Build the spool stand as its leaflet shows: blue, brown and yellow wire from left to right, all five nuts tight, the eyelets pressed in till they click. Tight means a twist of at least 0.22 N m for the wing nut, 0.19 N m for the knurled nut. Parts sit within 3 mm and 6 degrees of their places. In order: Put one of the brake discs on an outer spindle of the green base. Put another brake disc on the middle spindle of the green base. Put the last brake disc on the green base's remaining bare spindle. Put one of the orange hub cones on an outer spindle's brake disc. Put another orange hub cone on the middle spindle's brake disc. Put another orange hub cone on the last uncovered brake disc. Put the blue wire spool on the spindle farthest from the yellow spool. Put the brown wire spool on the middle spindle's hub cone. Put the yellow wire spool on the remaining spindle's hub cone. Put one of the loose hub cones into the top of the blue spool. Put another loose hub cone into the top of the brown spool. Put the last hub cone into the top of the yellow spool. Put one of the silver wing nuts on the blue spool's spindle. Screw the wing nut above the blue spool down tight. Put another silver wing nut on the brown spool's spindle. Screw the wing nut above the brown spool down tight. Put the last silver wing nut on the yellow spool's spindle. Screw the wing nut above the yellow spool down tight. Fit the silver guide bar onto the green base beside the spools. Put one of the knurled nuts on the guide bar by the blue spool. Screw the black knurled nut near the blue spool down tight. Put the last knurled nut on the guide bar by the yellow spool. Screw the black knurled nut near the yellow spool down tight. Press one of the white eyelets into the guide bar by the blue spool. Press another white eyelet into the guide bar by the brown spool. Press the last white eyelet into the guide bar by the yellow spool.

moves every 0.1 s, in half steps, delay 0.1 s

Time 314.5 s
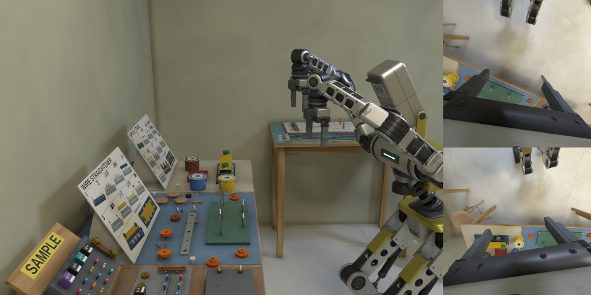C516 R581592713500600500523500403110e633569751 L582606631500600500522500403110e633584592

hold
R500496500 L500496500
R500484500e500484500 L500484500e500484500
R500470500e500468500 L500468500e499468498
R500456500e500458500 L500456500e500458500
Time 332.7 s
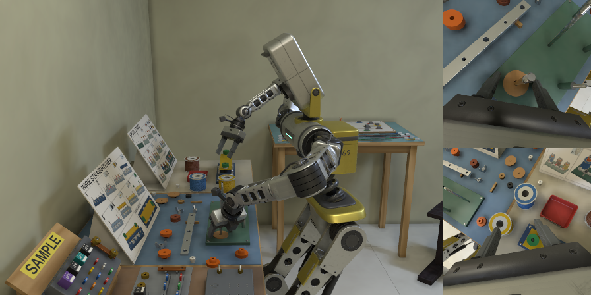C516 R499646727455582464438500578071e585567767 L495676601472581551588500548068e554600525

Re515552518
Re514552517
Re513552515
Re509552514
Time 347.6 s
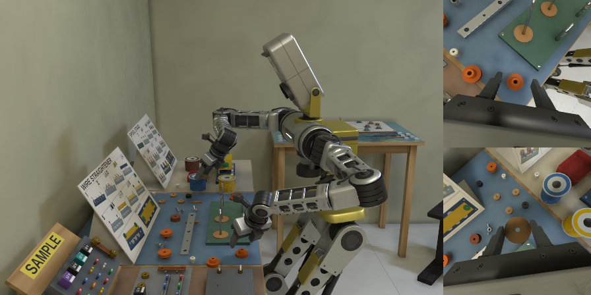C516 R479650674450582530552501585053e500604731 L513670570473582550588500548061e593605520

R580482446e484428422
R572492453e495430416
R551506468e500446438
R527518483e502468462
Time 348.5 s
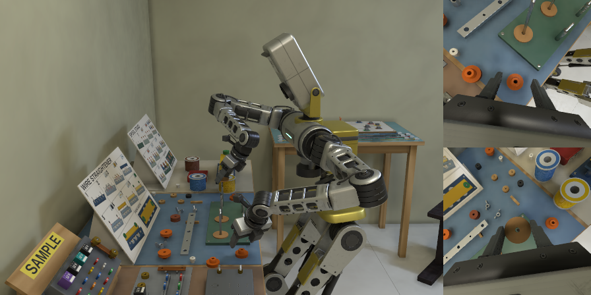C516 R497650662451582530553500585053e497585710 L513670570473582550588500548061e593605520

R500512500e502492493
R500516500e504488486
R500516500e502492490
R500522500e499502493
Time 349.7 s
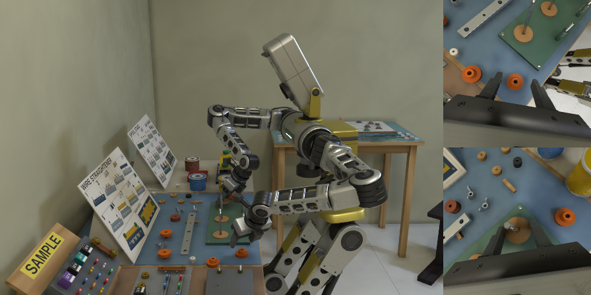C516 R497672662451582530553500585053e495596703 L513670570473582550588500548061e593605520

hold
hold
hold
R500500500500502500515
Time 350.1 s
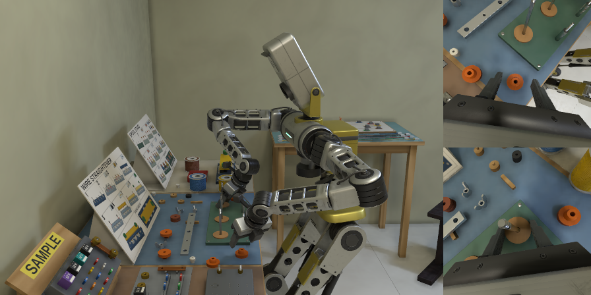C516 R497676662451582530553500585053e495599703 L513670570473582550588500548061e593605520

hold
hold
hold
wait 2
R500472500500492500500 L498520501
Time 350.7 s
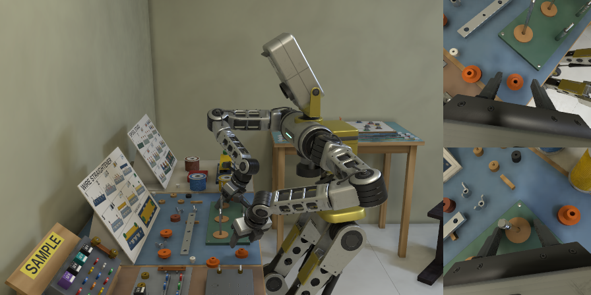C516 R497676662451582530553500585068e495599703 L513670570473582550588500548061e593605520

R497442500500484497506 L500540503
R494422505499474496500 L501544502500502500500
R491416511499466496505 L500536500500500500472
R487416519497462497500 L500520500500500500500
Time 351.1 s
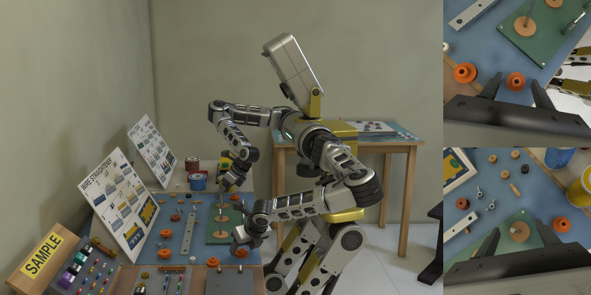C516 R496664663449583522540500592079e496592709 L512678571473582551588500547058e590605519

R483420527499462496504e537440594
R478426536499462496500e550452610
R475430542500462497504e560468619
R471436550500462497500
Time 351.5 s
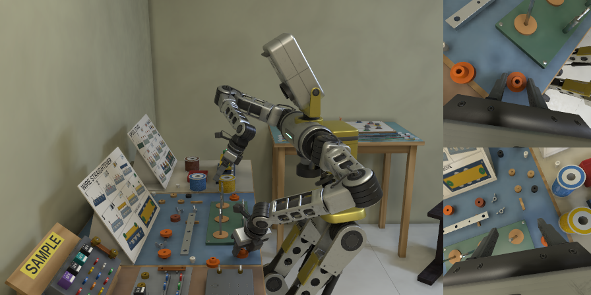C516 R492647669447585506512500599087e503579729 L512679571473582551588500547041e589605519

R471444556502462496504
R468452561502462496500
R466458565502460496504
R462470570502460496500
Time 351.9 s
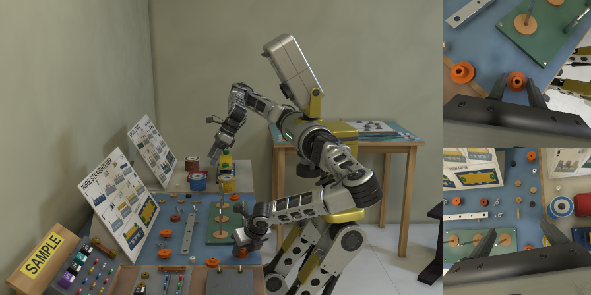C516 R487636680449586494488500599091e520580755 L512679571473582551588500547041e589605519

R462480573502462496505
R463492575502462496500
R463506575503460497500
R465522574503460497500
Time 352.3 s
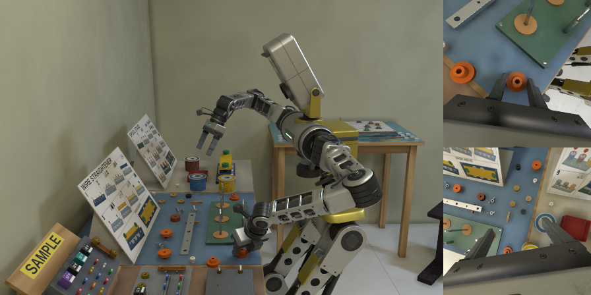C516 R479631696456588480460501592100e537590770 L512679571473582551588500547041e589605519

R467536569505462496500
R472554560505462496500
R477568548503460497500
R486578533504460499500
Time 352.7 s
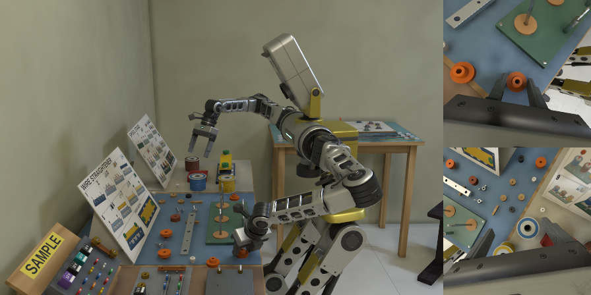C516 R471641712467589469433501574100e545597774 L512679571473582551588500547041e589605519

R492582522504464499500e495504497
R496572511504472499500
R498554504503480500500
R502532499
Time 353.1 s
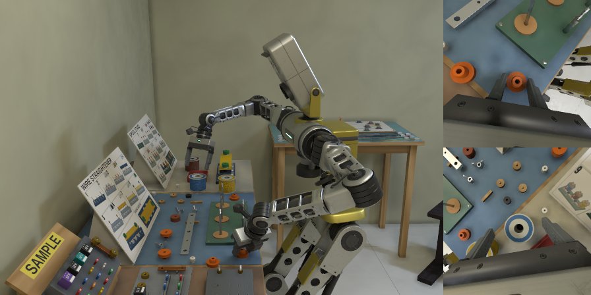C516 R470657716476590465417500555100e544599774 L512679571473582551588500547041e589605519

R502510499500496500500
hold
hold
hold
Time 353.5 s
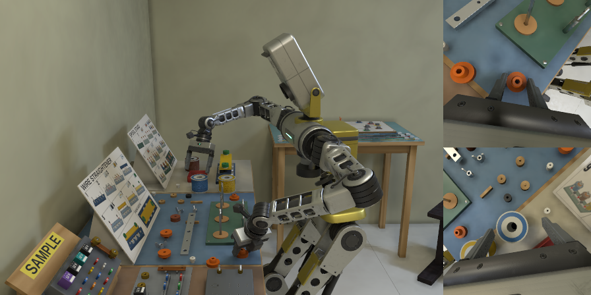C516 R470659716478590464415500552100e543599773 L512679571473582551588500547041e589605519

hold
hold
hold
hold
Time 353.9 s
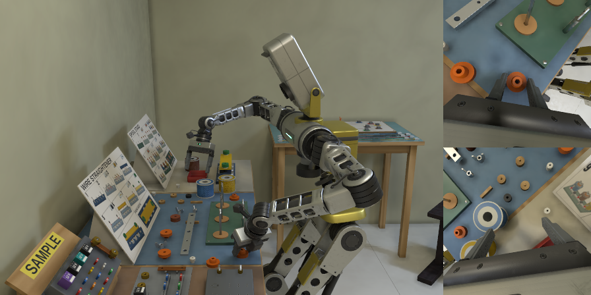C516 R470659716477590464415500553100e543599773 L512679571473582551588500547041e589605519

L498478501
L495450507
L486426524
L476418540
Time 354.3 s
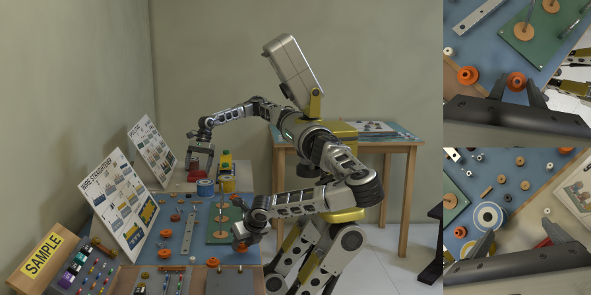C516 R470659716478591464415500553100e543599773 L512672572473582550588500547041e591605519

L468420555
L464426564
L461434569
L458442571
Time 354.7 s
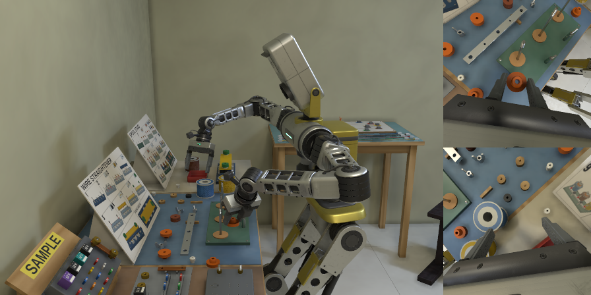C516 R470659716477591464415500553100e543599773 L505655584473582550588500547041e582602519

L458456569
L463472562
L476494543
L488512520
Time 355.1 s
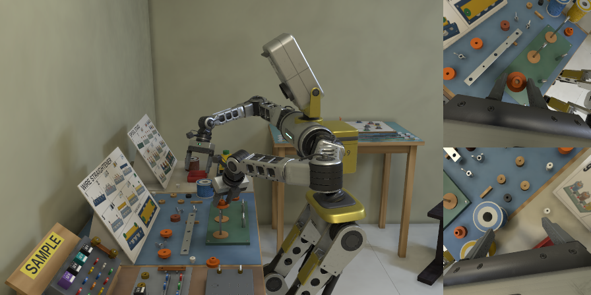C516 R470659716477591464415500553100e543599773 L496647598473582550588500547041e566596521

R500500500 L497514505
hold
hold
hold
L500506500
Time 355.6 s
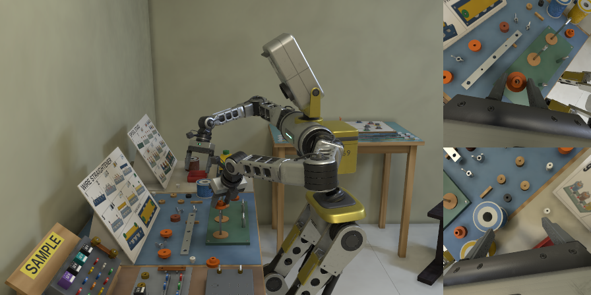C516 R470659716478591464415500553100e543599773 L496649600473582551588500547041e562596522

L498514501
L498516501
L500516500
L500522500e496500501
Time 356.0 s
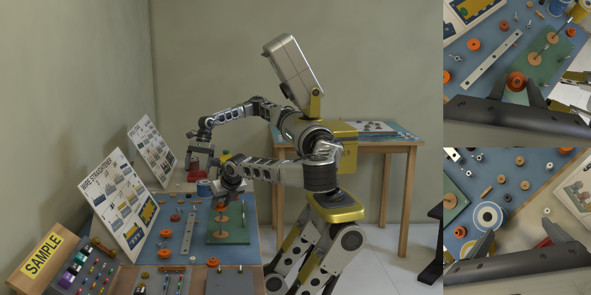C516 R470659716478591464415500553100e543599773 L495651600473582551588500547041e562596522

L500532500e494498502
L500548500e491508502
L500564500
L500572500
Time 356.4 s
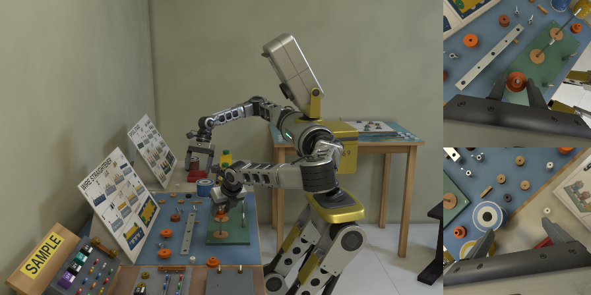C516 R470659716478591464415500553100e543599773 L496658600473582550588500547041e560597523

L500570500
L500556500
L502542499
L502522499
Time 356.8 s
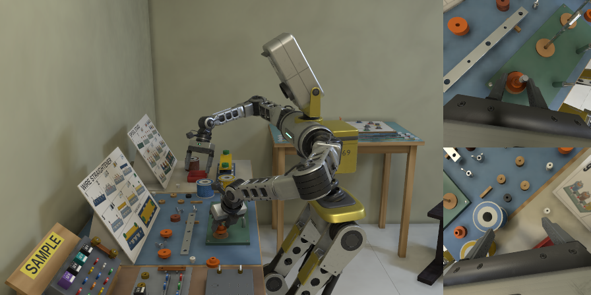C516 R470659716478591464415500553100e543599773 L495672600473582551588500547041e557602524

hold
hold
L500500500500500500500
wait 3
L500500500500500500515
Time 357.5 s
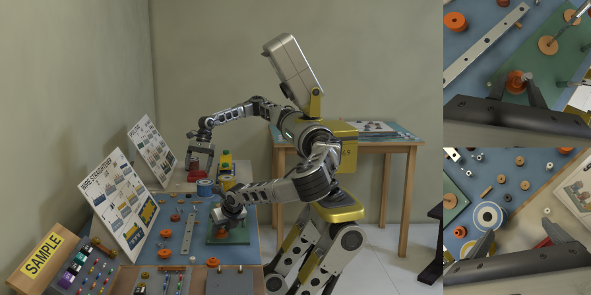C516 R470659716478591464415500553100e543599773 L495675600473582551588500547041e557603524

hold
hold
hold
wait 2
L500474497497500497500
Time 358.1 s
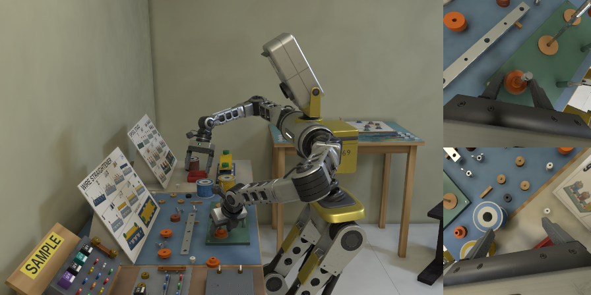C516 R470659716478591464415500553100e543599773 L495675600473582551588500547056e557603524

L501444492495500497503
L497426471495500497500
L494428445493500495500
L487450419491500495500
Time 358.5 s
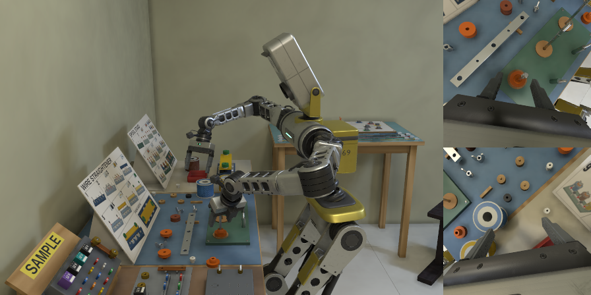C516 R470659716477590464415500553100e543599773 L495663595474584548588500547059e560600523

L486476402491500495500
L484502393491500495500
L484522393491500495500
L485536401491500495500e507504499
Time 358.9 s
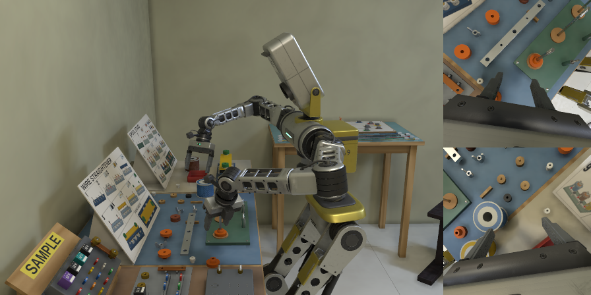C516 R470659716477591464415500553100e543599773 L492659574477588542588500547059e568599520

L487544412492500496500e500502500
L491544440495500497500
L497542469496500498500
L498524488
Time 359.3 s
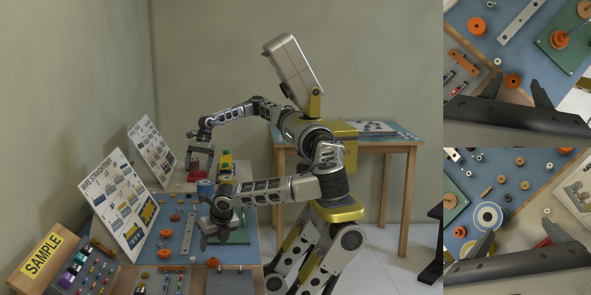C516 R470659716477591464415500553100e543599773 L490668558480590538588499547059e569600520

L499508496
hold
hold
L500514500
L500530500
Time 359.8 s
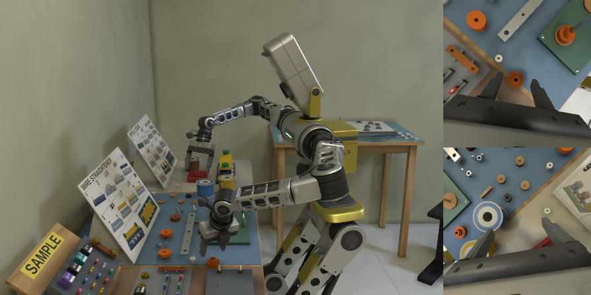C516 R470659716478591464415500553100e543599773 L490670557480591537588500547059e568601520

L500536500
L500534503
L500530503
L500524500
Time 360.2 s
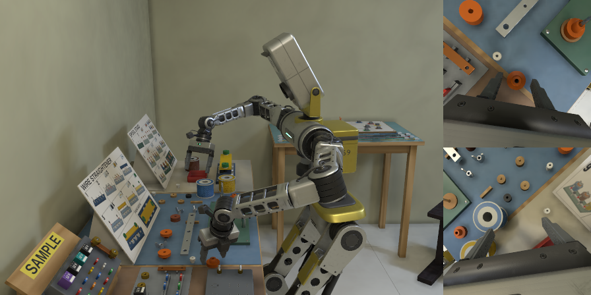C516 R470659716478591464415500553100e543599773 L490676557480591537588500547059e566602521

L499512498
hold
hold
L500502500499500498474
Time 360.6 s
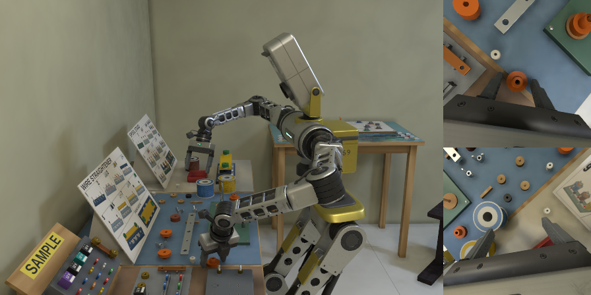C516 R470659716477591464415500553100e543599773 L490680558480591537588500547059e566603521

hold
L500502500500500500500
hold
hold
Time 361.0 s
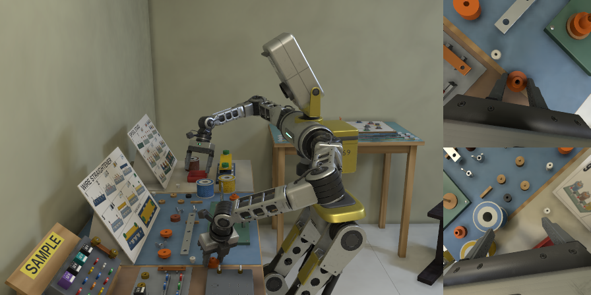C516 R470659716478591464415500553100e543599773 L489680558480591537588500547040e565603521

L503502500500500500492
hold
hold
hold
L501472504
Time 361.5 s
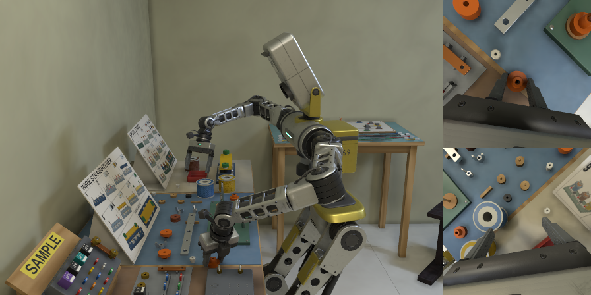C516 R470659716478591464415500553100e543599773 L490680558480591537588500547040e566603521

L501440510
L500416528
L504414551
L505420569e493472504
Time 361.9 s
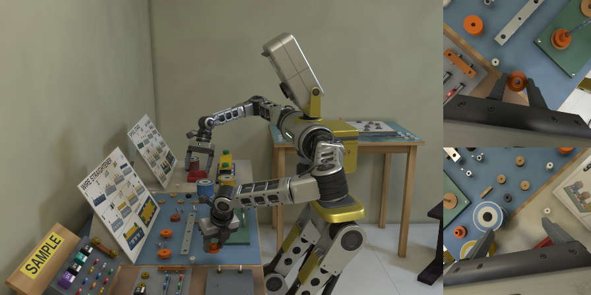C516 R470659716478591464415500553100e543599773 L490667562480591537588500547040e568601520

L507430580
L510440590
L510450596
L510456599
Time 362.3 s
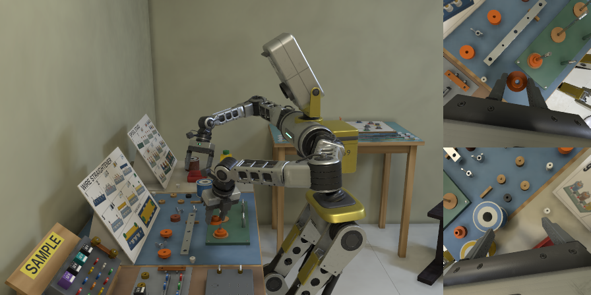C516 R470659716478591464415500553100e543599773 L492652580480591537588500547040e565596521

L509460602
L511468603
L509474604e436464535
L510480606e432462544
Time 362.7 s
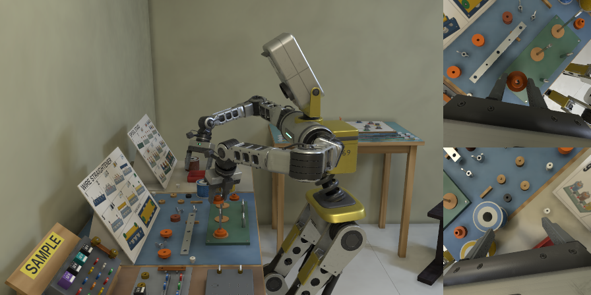C516 R470659716477591464415500553100e543599773 L494645599480591536588500547040e553590526

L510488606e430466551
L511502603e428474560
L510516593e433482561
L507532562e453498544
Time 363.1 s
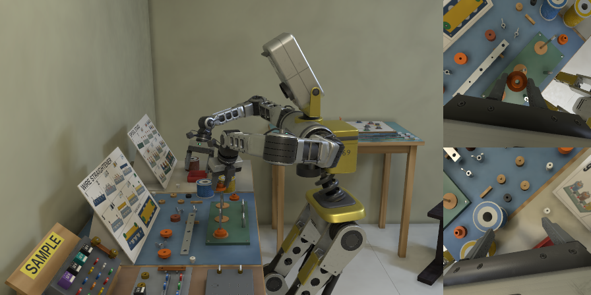C516 R470659716478591464415500553100e543599773 L496643625480591536588500547040e538583537

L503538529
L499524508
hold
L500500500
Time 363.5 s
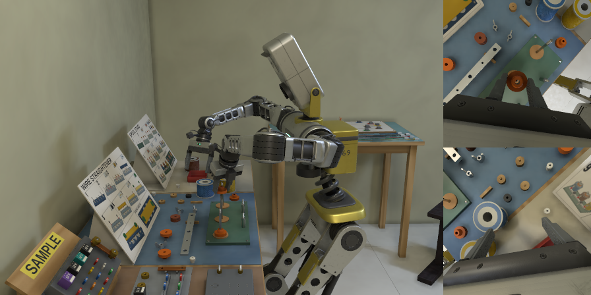C516 R470659716478591464415500553100e543599773 L497649631480591537588500547040e531583544

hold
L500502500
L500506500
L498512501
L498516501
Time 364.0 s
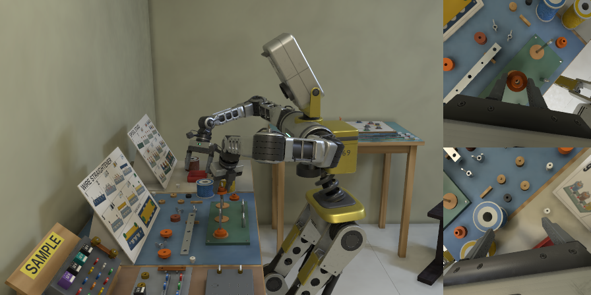C516 R470659716477591464415500553100e543599773 L497650631480591537588500547040e531584544

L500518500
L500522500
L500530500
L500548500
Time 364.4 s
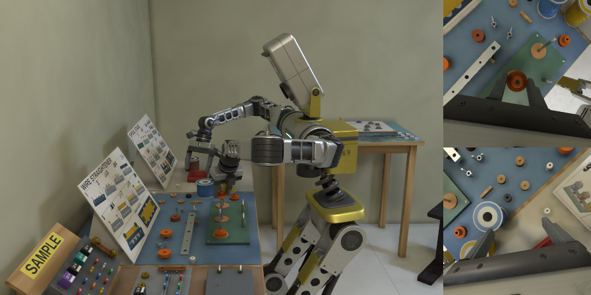C516 R470659716477591464415500553100e543599773 L497654631480591537588500547040e530586544

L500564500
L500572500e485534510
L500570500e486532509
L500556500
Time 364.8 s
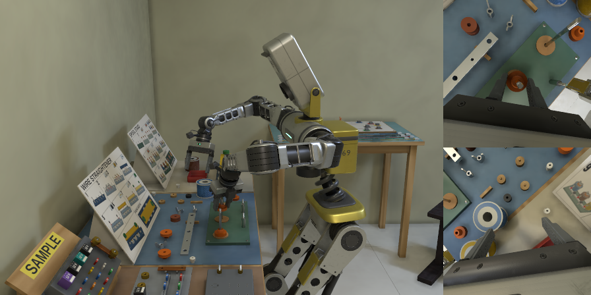C516 R470659716477591464415500553100e543599773 L497668631480591537588500547040e527592546

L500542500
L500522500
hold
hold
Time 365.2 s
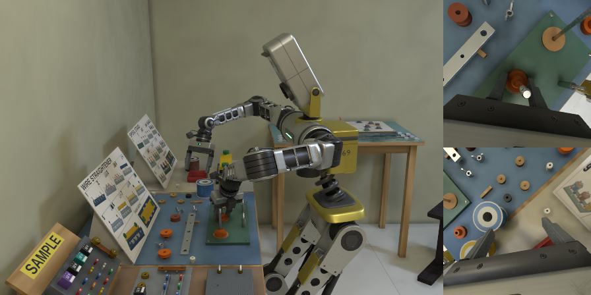C516 R470659716478591464415500553100e543599773 L497676631480591537588500547040e525597547

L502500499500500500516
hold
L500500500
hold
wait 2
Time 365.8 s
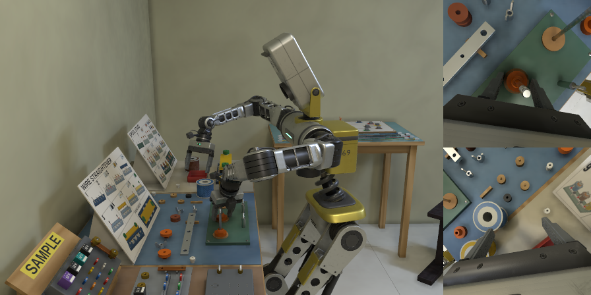C516 R470659716478591464415500553100e543599773 L497676631480591537588500547056e525597547

L500474500
L500446500
L502422506501500502500
L503410516504500502500e512450498
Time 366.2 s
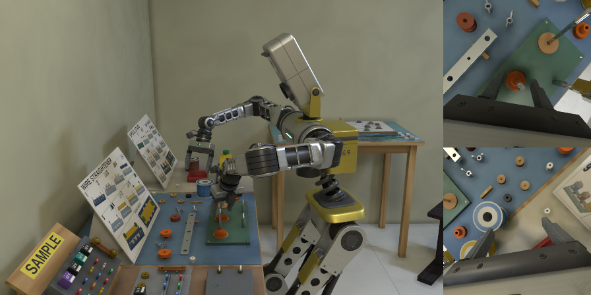C516 R470659716478591464415500553100e543599773 L497668631480591537588500547056e526594546

L508412538504500502500e499450514
L514424561505500503503e484458534
L520444580505500503500e471464553
L522462591507500502500e463474568
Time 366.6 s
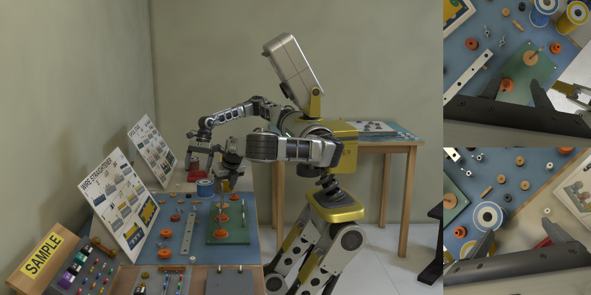C516 R470659716478591464415500553100e543599773 L499650641478589540588500547059e526584549

L522480599507500502500e459484579
L524492600507500502500e460492586
L524506597507500505500e462502589
L524520597507502505500e465514589
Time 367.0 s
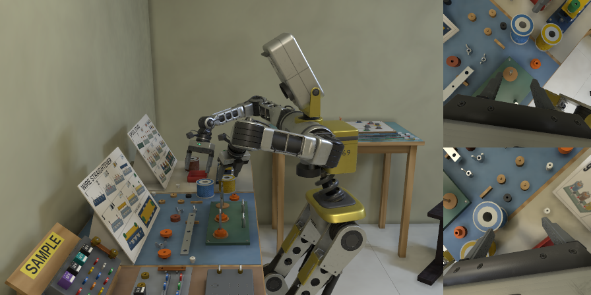C516 R470659716478591464415500553100e543599773 L504647662477587544588500548059e518580566

L522538591507502502500e470528592
L521552584507500502500
L517566567507500505500
L513576549507500505500
